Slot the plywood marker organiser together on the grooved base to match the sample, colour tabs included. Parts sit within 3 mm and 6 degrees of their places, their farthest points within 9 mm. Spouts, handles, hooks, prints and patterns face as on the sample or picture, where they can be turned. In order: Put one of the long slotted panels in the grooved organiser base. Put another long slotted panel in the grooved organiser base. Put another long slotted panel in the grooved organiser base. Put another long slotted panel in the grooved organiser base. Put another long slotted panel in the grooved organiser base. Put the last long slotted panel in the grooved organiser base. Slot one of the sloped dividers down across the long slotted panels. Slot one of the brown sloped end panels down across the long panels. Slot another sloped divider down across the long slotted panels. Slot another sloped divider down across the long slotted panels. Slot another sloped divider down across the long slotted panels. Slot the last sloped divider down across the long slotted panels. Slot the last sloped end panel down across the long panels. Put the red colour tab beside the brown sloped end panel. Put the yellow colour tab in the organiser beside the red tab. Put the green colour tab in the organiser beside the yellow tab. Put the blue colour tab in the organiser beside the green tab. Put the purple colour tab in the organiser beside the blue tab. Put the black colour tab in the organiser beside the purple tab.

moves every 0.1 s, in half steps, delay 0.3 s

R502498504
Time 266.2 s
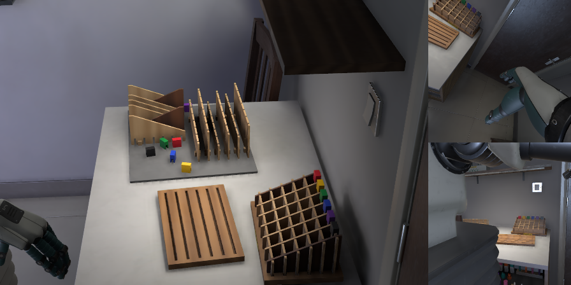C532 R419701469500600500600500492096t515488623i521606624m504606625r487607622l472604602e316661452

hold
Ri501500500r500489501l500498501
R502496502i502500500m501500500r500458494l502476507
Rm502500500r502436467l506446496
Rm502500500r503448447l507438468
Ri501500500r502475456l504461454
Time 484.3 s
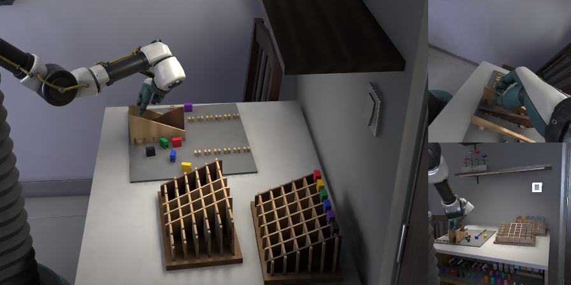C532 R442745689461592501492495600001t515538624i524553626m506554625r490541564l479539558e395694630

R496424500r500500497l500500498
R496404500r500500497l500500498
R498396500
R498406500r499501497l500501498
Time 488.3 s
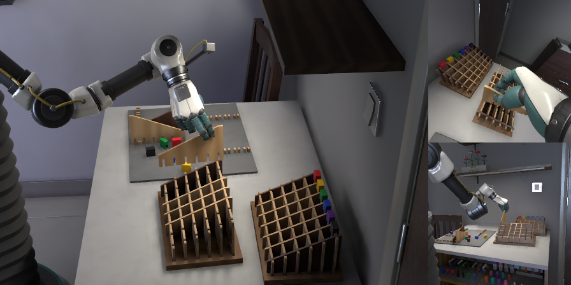C532 R495713597537593501509497400000t516538624i524553625m507554625r490543556l478542551e400692599

hold
hold
hold
hold
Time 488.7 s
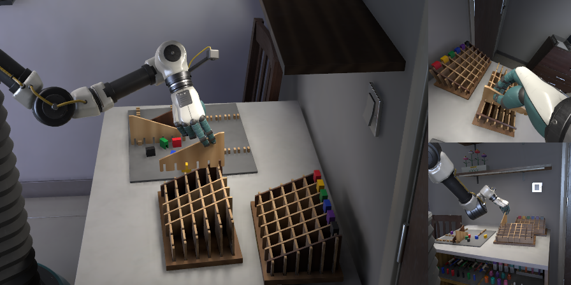C532 R495715596536593500508497400000t516539624i524553625m507554625r490543556l478542551e400693599

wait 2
R496498500498498498500
R496500500498496498500
R498504500498494500500
R498504500500496500500
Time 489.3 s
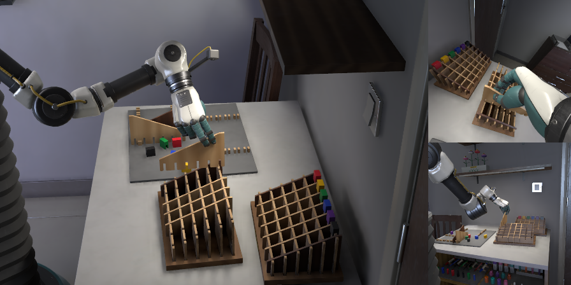C532 R495715596537593500508497400000t516539624i524553625m507554625r490543556l478542551e400693599

R496508500
R496508500
R498508500
R498508502
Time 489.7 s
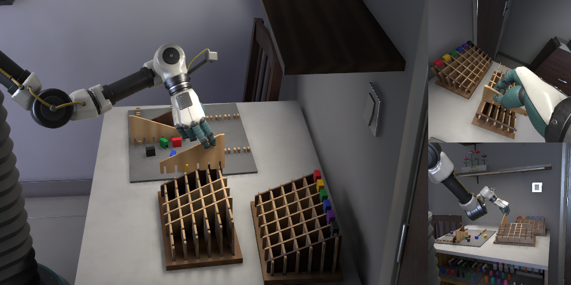C532 R495717596537593501511496401000t516539624i524553625m507554625r490543556l478542551e399694599

R496510502
R496510500
R498510500
R498512500
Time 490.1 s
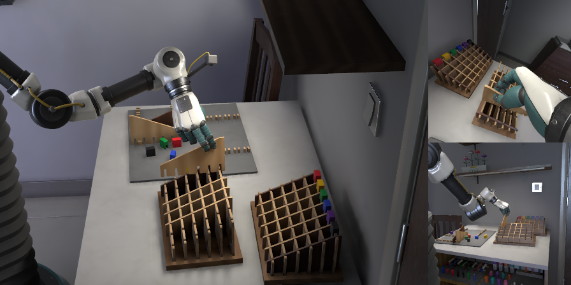C532 R495719596537593501511496401000t516539624i524553625m507554625r490543556l478542551e399694599

R498512502
R498510502
R498510502
R498510500
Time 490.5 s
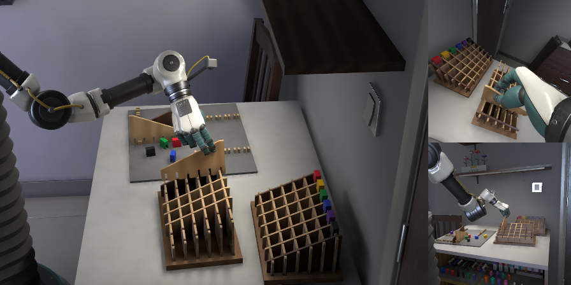C532 R495722596537593501511496401000t516539624i524553625m507554625r490543556l478542551e398695599

R498508500
hold
hold
hold
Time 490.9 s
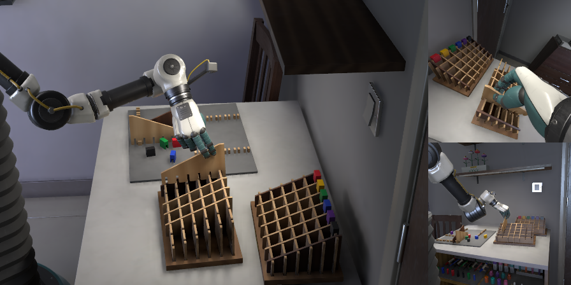C532 R495724596537593501511496401000t516539624i524553625m507554625r490543556l478542551e398695599

R496500500
R498504500
R498508500
R498510500
R496512500
R496512500
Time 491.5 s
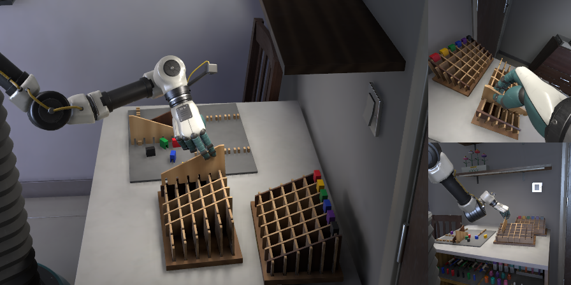C532 R495725596537593501511496401000t516539624i524553625m507554625r490543556l478542551e397695600

R498510502
R498510502
R498510500
R496512500
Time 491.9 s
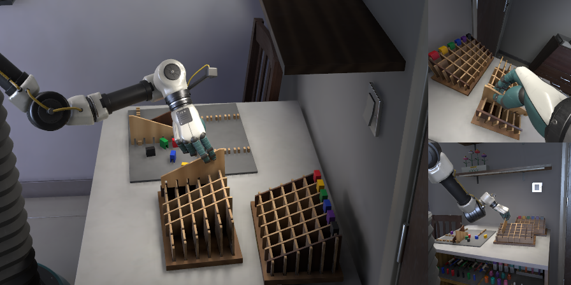C532 R495728596537593501511496401000t517539624i524553625m507554625r490543556l478542551e397696600

R496512500
R496512502
R498510502
R496510500
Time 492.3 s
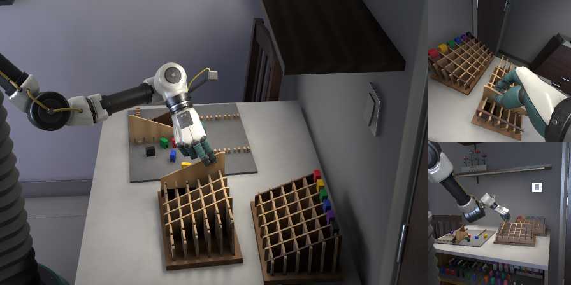C532 R495730596537593501511496401000t517539624i524553625m507554625r490543556l478542551e396696600

R496510500
R496510500
hold
Rt502517493i497491497m498493497
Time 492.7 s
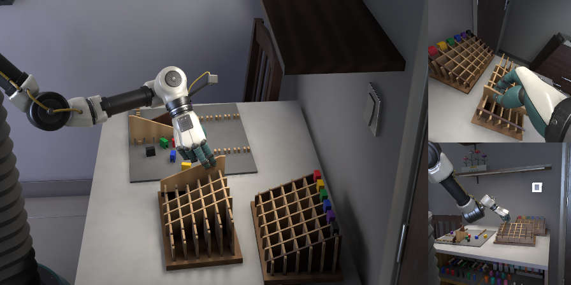C532 R495733596537593501511496401000t517539624i524553625m507554625r490543556l478542551e396697601

hold
hold
R498496500t502509497i499495498m500496498
Rt501501500i500499500m501499500
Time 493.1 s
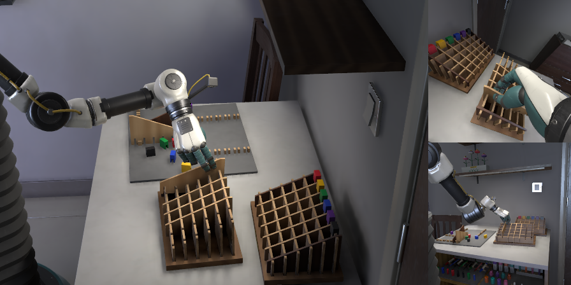C532 R495734596537593501511496401000t516539624i524554626m506554625r490543556l478542551e396697601

R496494500t501498500i501502500m501502500
R498492500t500496500i500505500m501504500
R498492500t500494500i501509500m500507500r500499502l500499501
R496488500t499494500i500507499r500498504l501498503
R486478501500500500500t499497500r500496505l501498506
R476468501500500504500i499501500r500498506l501499503
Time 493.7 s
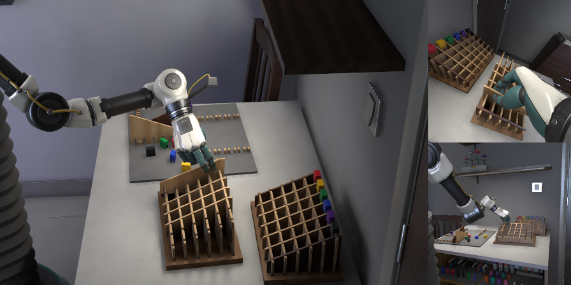C532 R495734596537593501511496401006t516536624i524557626m507557625r490543556l478542551e396697601

R468476503503498512500r500500504
R464490506505496518500r500501503l500500502
R462500508507494520500r500500502l500500502
R464502508507494520500r500500502
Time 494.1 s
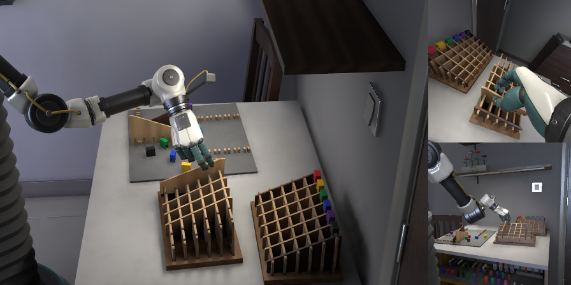C532 R492730596535594501511497401016t515531624i524563625m507562625r490540562l479540556e395697598

R470508505505496518500r500500502l500500502
R476512503503498514500
R486508503
R494502502500500504500l501499501
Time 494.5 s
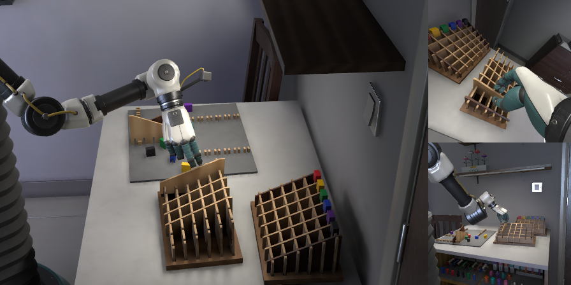C532 R484730598521597506515503401016t515531624i524563626m507562625r490540565l478540557e394698595

hold
R498496502500500500500
hold
R496500500
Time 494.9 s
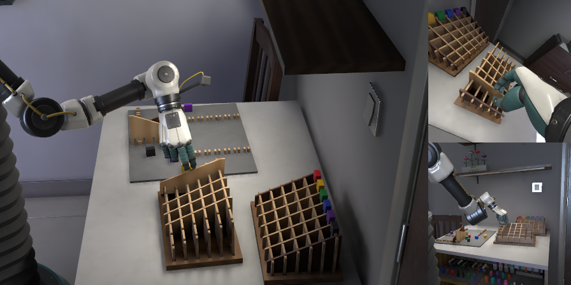C532 R482733598516598507515505401016t515531624i524563626m507562625r490541566l479539559e394698596

R498506500
R498508500
R498510500
R498512500
